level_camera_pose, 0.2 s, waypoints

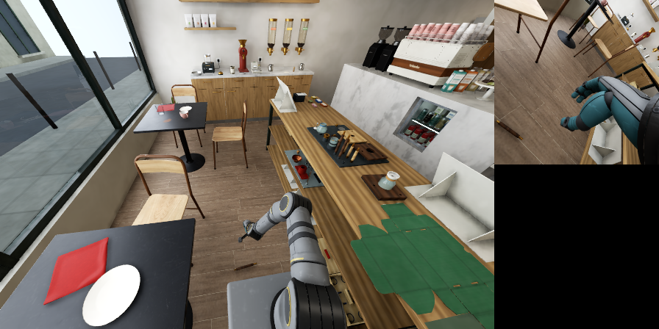R 1 943 476, 0 100 0, -27 0 96, 41, tips 13 12 104, 20 66 105, 5 67 105. Base. Head -9 41. Camera 1570, 0 66 75, 100 0 0
R500736369500600500473500596041t500500500i500500500m500500500 B500500500 E500500

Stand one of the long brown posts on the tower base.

R500736369500600500473500596042 E501500
